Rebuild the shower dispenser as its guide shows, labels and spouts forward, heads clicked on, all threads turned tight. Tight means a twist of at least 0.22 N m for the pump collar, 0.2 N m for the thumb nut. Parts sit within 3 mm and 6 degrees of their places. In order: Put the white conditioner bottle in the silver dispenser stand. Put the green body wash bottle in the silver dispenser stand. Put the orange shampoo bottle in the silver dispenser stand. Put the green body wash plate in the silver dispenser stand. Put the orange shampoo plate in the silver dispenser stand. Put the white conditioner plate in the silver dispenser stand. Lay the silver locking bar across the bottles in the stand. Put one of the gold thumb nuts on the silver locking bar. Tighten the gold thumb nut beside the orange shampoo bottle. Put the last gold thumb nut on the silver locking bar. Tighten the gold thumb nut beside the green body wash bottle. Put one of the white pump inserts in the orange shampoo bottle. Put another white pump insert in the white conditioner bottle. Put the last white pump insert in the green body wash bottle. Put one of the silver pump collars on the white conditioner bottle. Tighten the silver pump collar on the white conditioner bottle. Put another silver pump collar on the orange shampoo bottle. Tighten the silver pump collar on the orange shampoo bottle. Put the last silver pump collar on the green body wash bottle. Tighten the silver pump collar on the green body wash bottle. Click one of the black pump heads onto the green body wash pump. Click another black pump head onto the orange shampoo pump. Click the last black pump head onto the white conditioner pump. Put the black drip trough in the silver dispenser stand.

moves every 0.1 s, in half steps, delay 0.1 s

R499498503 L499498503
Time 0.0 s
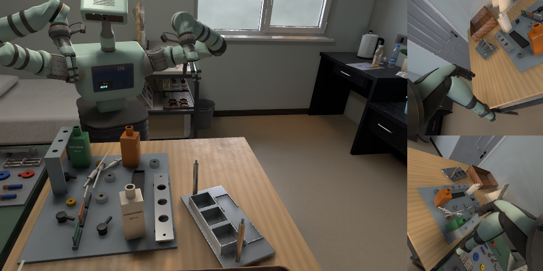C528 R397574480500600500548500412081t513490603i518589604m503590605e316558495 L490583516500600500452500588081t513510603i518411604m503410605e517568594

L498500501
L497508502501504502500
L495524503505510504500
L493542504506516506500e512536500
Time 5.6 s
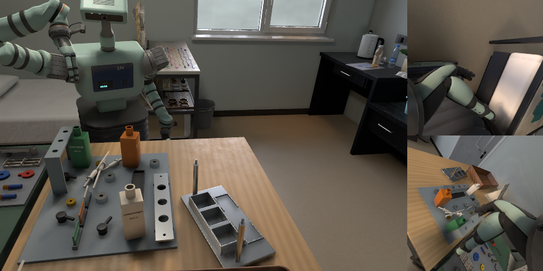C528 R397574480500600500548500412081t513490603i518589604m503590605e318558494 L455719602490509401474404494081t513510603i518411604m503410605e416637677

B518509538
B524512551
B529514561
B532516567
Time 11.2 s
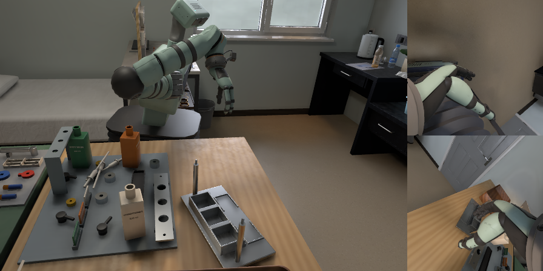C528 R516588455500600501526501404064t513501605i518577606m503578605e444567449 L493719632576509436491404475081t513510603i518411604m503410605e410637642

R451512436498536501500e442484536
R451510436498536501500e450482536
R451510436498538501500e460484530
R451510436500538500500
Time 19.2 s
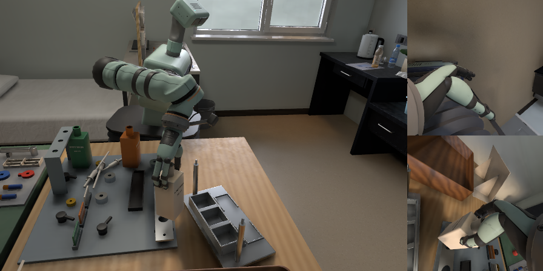C528 R488605388500600500468500405047t513507605i517566605m503566605e435564455 L493719632576509436491404474081t513510603i518411604m503410605e410637642

R546496509500462500500
R546496509500462500500e504516491
R546496509500462500500e504518491
R543496509499462498500
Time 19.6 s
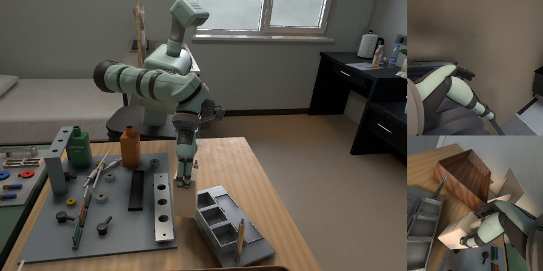C528 R498605389500600501497501400047t513507605i517566605m503566605e436567453 L493719632576509436491404474081t513510603i518411604m503410605e410637642

R544496510499462498500
R544496510500462500500
R544496510500464500500
R540496508499466498500
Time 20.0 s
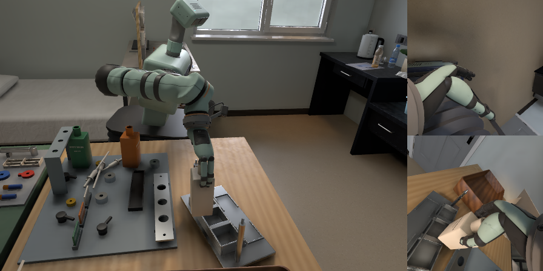C528 R508605391500600500525501403047t513507605i517566605m503566605e438568451 L493719632576509436491404474081t513510603i518411604m503410605e410637642

R533498508499470498500e511514491
R523502507502478499500
R512508504502486499500
R504508502500492500500
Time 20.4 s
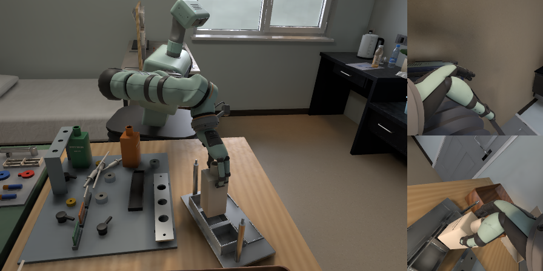C528 R513606392500600501542501409047t513507605i517566605m503566605e439570450 L493719632576510436491404474081t513510603i518411604m503410605e410637642

R499504503t500521497i500488498
R499500503
hold
hold
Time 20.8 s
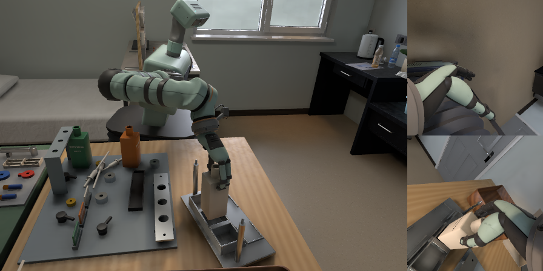C528 R513607392500600501543501410047t513507604i517566605m503566605e439571450 L493719632576510436491404474081t513510603i518411604m503410605e410637642

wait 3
R501498502498498501500
R503498501497496502500
R503496501
R503496501498498501500
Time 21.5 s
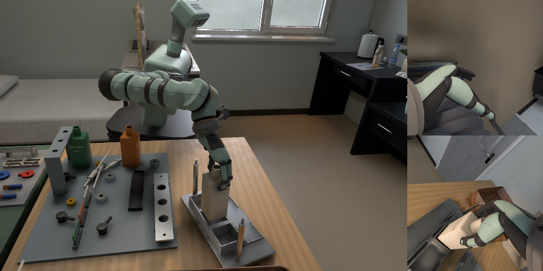C528 R514608391499600499545500411047t513507604i517566605m503566605e440570450 L493719632576510436491404474081t513510603i518411604m503410605e410637642

R501498502
R499500503
R499500503
R499500503
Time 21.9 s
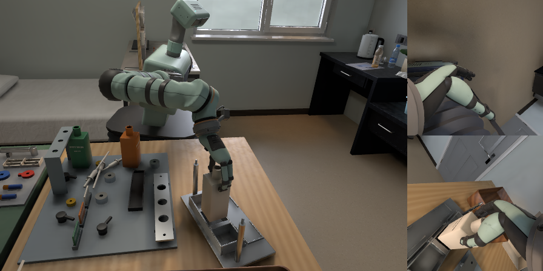C528 R514608391499600499545500411047t513507604i517566605m503566605e440571450 L493719632576510436491404474081t513510603i518411604m503410605e410637642

R499500503
R499500503
R499500503
R499502503
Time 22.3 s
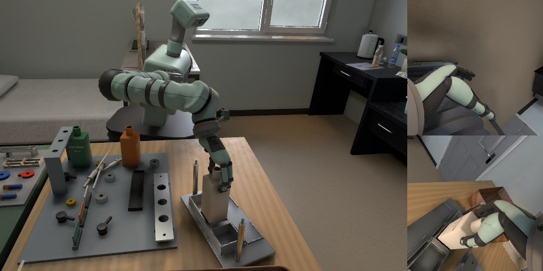C528 R514609391499600499545500411047t513507604i517566605m503566605e440571450 L493719632576510436491404474081t513510603i518411604m503410605e410637642

R498504501
R498506501
R499510503
R499514503
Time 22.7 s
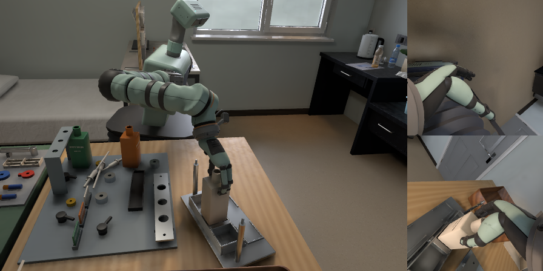C528 R514612391499600499545500411047t513507604i517566605m503566605e439571450 L493719632576510436491404474081t513510603i518411604m503410605e410637642

R501522502
R499526503
R499518503
R499508503
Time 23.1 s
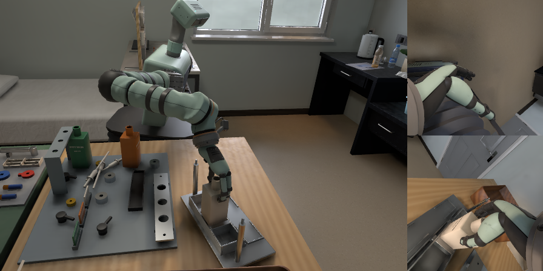C528 R514617391499600499545500411047t513507604i517566605m503566605e439571450 L493719632576510436491404474081t513510603i518411604m503410605e410637642

R499502503e498510497
R498500501e498510497
Re500502500
R499498503
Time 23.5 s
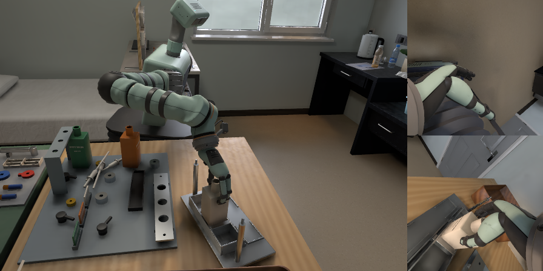C528 R514618391499600499545500411047t513507604i517566605m503566605e439572449 L493719632576509436491404475081t513510603i518411604m503410605e410637642

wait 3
Rt500510499i500494499m500496499
Rt499500500i500499500m500499500
Rt500499500i500501500m500501500
Rt500499500i500502500m500502500
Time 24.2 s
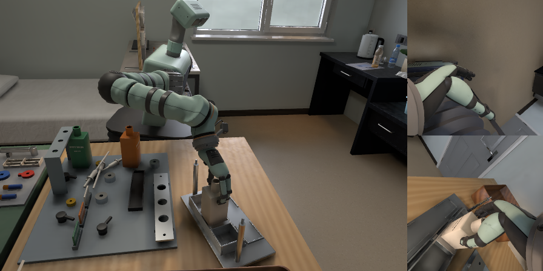C528 R514618391499600499545500411050t512505604i518568605m503568605e439572449 L493719632576510436491404474081t513510603i518411604m503410605e410637642

Rt500499500i500502500m500503500
Rt500498500i500503500m500503500
Rt500496500i500506500m500506500
Rt500498500
Rt500501500
hold
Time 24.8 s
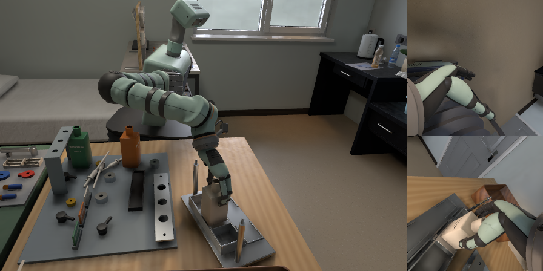C528 R514618391499600499545500411059t512502604i518574605m503574605e439572449 L493719632576510436491404474081t513510603i518411604m503410605e410637642

hold
hold
R501490502
R501480502
R496470498500504500500
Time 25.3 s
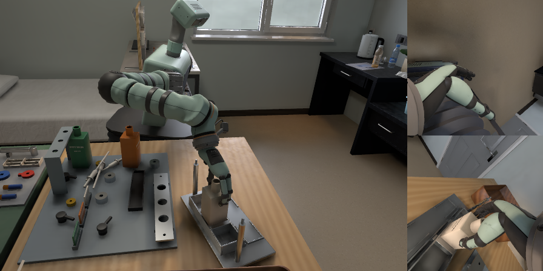C528 R514616391499600499545500411058t512504604i518574605m503574605e439572449 L493719632576510436491404474081t513510603i518411604m503410605e410637642

R494466490500510500500
R489472479500518500500
R484484467499526498500
R480492461499532498500
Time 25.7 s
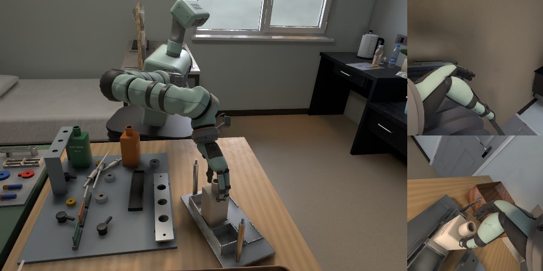C528 R512612386499600499533500406058t512504604i518574605m503574605e441570449 L493719632576509436491404475081t513510603i518411604m503410605e410637642

R478492457498536501500
R478492457498536501500
R478492457498536501500
R478492457500536500500
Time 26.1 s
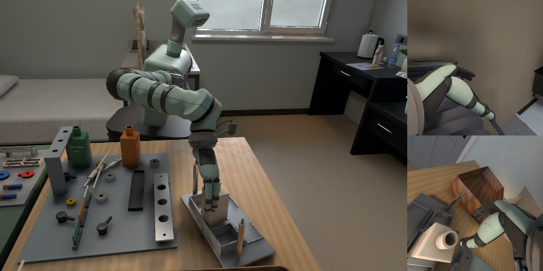C528 R507611376499600500507500400058t512504604i518574605m503574605e448569447 L493719632576509436491404475081t513510603i518411604m503410605e410637642

R479492459500534500500
R482492464498530501500
R485494472498524501500
R488494481498518501500
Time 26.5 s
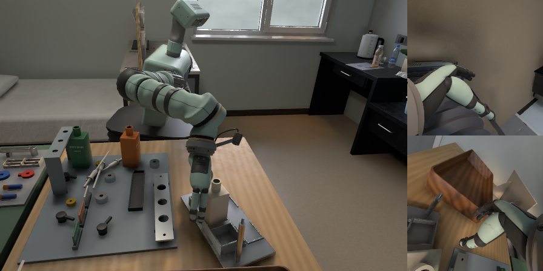C528 R503610368499600500484500401058t512504604i518574605m503574605e455569445 L493719632576510436491404474081t513510603i518411604m503410605e410637642

R493494488498510501500
R496494493498506501500
hold
R498496501
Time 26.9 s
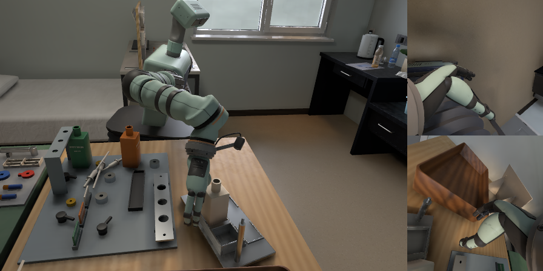C528 R502610366498600500478499402058t512504604i518574605m503574605e458569445 L493719632576510436491404474081t513510603i518411604m503410605e410637642

hold
hold
R498496501
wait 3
B504504494
B512511483
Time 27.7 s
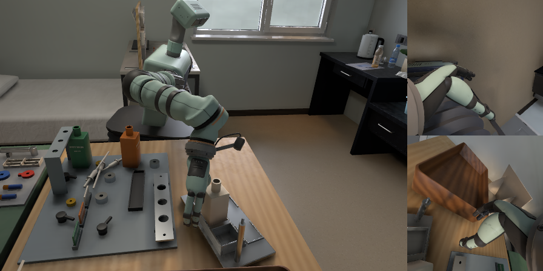C528 R501610365498600500477500403058t512504604i518574605m503574605e457569445 L494719632576509436490404474081t513510603i518411604m503410605e411637643

B520518471
B528525460
B535531450
B541535442
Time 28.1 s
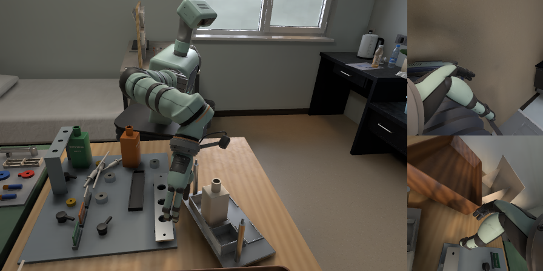C528 R489609371498600500466499406058t512504604i518574605m503574605e455569454 L513719636568509427487404476081t513510603i518411604m503410605e432637656

B545538436
B548541432
B550542430
B550542430
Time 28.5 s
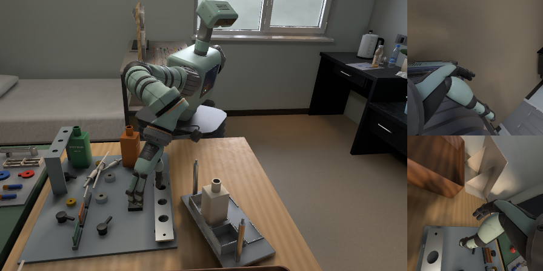C528 R469609382498600500448499415058t512504604i518574605m503574605e453569471 L547719637552509415483404479081t513510603i518411604m503410605e472637673

B548540432
B544538436
B540534443
B534529451
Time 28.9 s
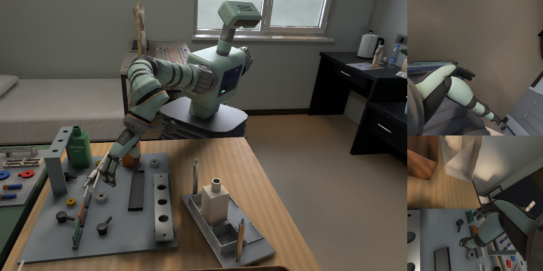C528 R454609397498600501432499427058t512504604i518574605m503574605e454569487 L579719631534509406479404483081t513510603i518411604m503410605e512637682

B527524461
B519517472
R495498503499502498500 B511510484
hold
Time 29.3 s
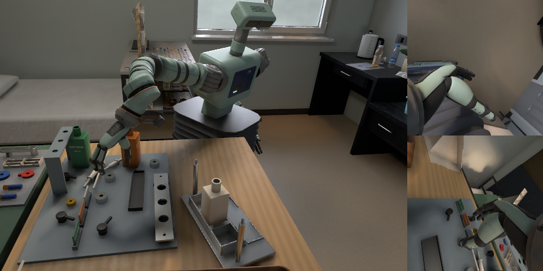C528 R447609405498600500425499433058t512504604i518574605m503574605e456569495 L594719627525510404478404485081t513510603i518411604m503410605e531637683

hold
hold
hold
hold
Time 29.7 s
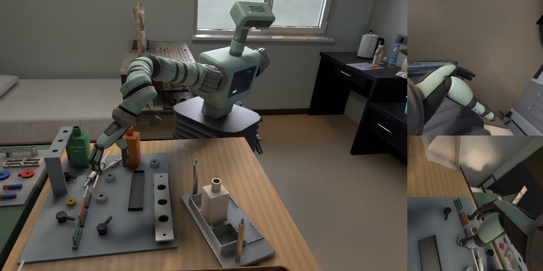C528 R446610404499600501425500434058t512504604i518574605m503574605e456569494 L593719627526510404478404485081t513510603i518411604m503410605e531637683

hold
R499496503
hold
hold
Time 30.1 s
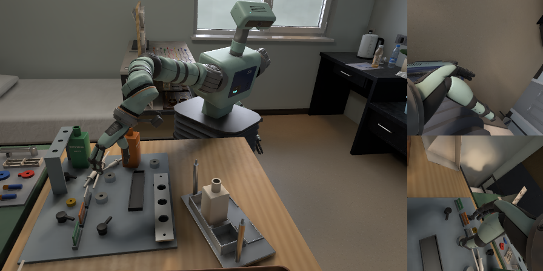C528 R446610404499600500425500434058t512504604i518574605m503574605e456569494 L593719627526510404478404485081t513510603i518411604m503410605e531637683

hold
R500488504500504500500t500497500i500503500m500503500
R499480506499510498500
R497474507496516498500i500503500
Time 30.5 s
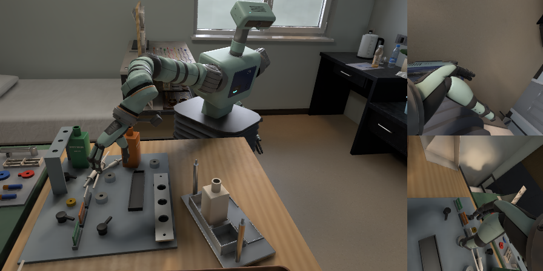C528 R446608405500600500423500436062t512502604i518576605m503576605e456569494 L593719627526510404478404485081t513510603i518411604m503410605e531637683

R493470511496522498500
R487470517496528498500
R483474522496534498500
R479482530496536498500
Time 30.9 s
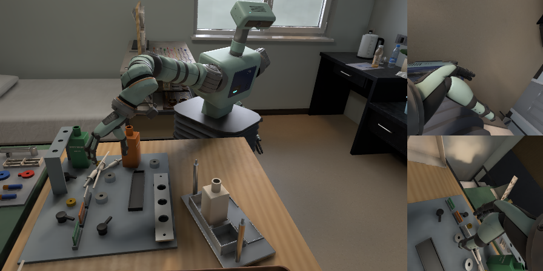C528 R444602408501600497411500454064t512501604i518577605m503577605e456568494 L593719627526510404478404485081t513510603i518411604m503410605e531637683

R475490535494536499500
R473494536494538499500
R473496536494538499500
R473498536496538500500
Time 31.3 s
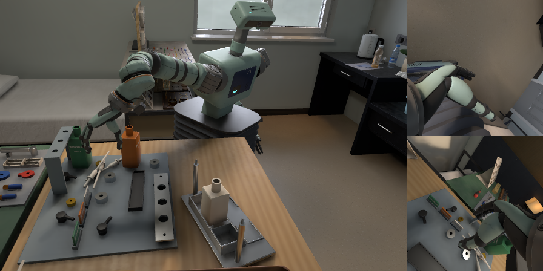C528 R438602415501600492402500481064t512501604i518577605m503577605e454566497 L593719627526510404478404485081t513510603i518411604m503410605e531637683

R473498536496536500500
R474496538494536499500
R474496538494538499500
R471496537496538500500
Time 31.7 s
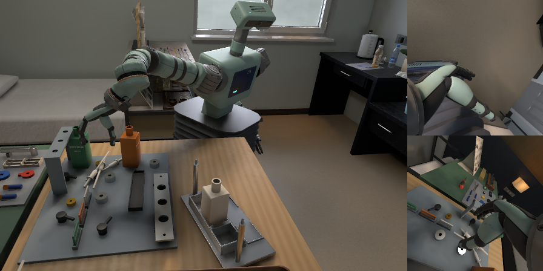C528 R432602422499599488400500509064t512501604i518578605m503577605e453564500 L593719627526510404478404485081t513510603i518411604m503410605e531637683

R473496536495536503500
R473496536495536503500
R473496536494538501500
R473496536494538501500
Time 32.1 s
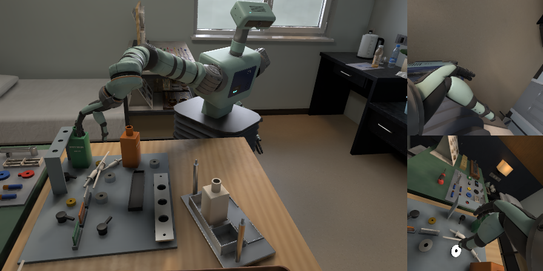C528 R425602430494599484407500537064t512501604i518578605m503577605e452562503 L593719627526510404478404485081t513510603i518411604m503410605e531637683

R475496535497536502500
R475498535497536502500
R475498535495538503500
R473496536496538505500
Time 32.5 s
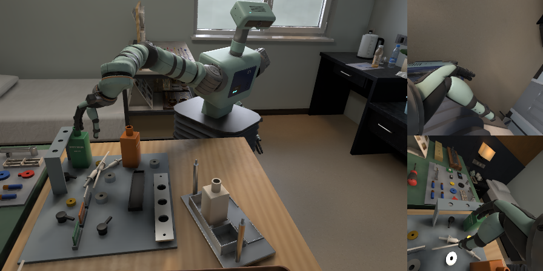C528 R419602437487598483421500562064t512501604i518578605m503577605e452561504 L593719627526510404478404485081t513510603i518411604m503410605e531637683

R475496535496536505500
R475496535496536505500e508492497
R475496535498538504500e510494496
R475496535498538504500
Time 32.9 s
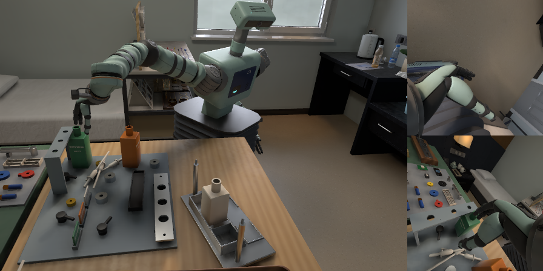C528 R412602444479597485442500581064t512501604i518578605m503577605e453560504 L593719627526509404478404485081t513510603i518411604m503410605e531637683

R475498535497538507500
R475498535497536507500
R475498535499536506500
R477502531499536506500
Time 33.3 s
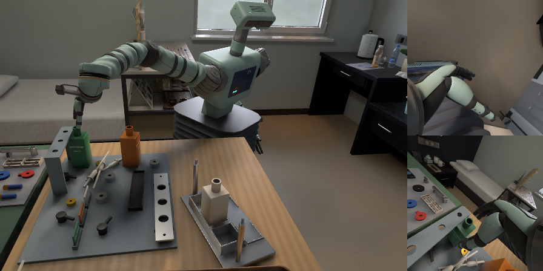C528 R406602452472595490467500595064t512501604i518578605m503577605e453560502 L593719627526509404478404485081t513510603i518411604m503410605e531637683

R481510526499536506500
R487520517499532506500
R495528510500526504500
R499526506499516503500
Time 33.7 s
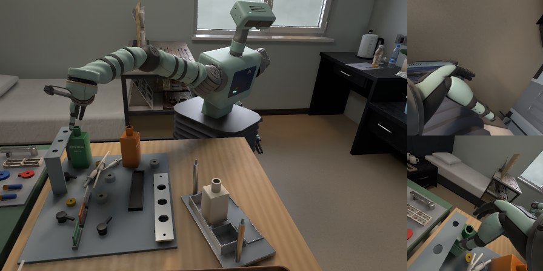C528 R403607456467594497491500600064t512501604i518578605m503577605e455565498 L593719627526509404478404485081t513510603i518411604m503410605e531637683

R499518503499510503500
R502508503
R502502503500502500500
hold
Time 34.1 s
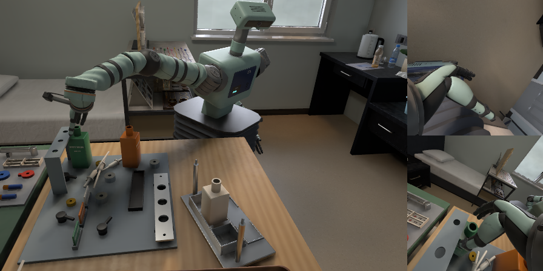C528 R403610456466594499496500600064t512501604i518578605m503577605e455566497 L593719627526509404478404485081t513510603i518411604m503410605e531637683

R501498502
hold
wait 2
R504506502
R506518501
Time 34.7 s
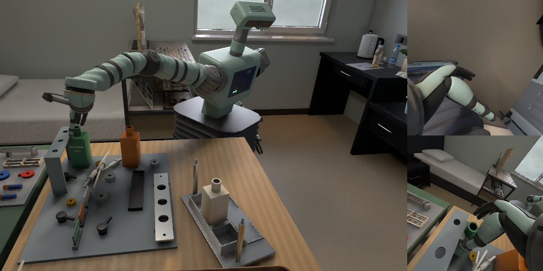C528 R403610456466594499496500600064t512501604i518578605m503577605e455566497 L593719627526509404478404485081t513510603i518411604m503410605e531637683

R504526502
R504530502501498502500
R501524502
R501516502500500500500
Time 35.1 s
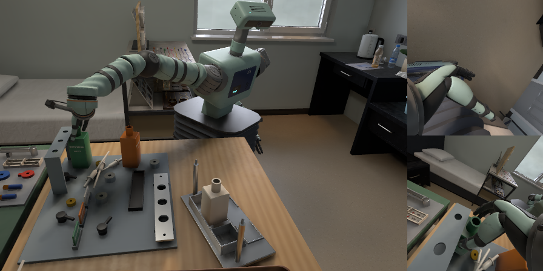C528 R403617456465594499495499600064t512501604i518578605m503577605e454568497 L593719627526509404478404485081t513510603i518411604m503410605e531637683

Re496510500
hold
hold
hold
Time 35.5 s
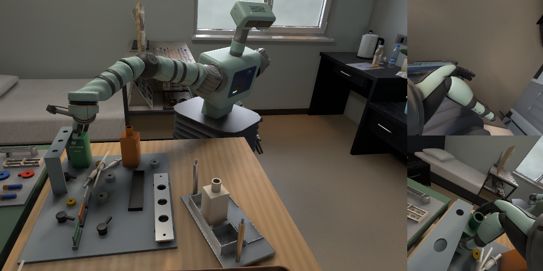C528 R403619456466594499495499600064t512501604i518578605m503577605e453569497 L593719627526509404478404485081t513510603i518411604m503410605e531637683

Rt500504500i500497500m500497500
Rt500506500i500495500m500495500
Ri500495500
Rt500505500i500495500m500495500
Rt500505500i500495500m500495500
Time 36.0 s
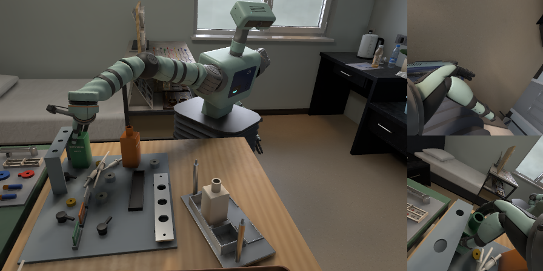C528 R403619456466594499495499600054t513506604i518573605m503573605e453569497 L593719627526510404478404485081t513510603i518411604m503410605e531637683

Rt500505500i500495500m500495500
Rt500499500i500495500m500498500
Rt500505500i500498500
Rt501513499i500494499m500497499
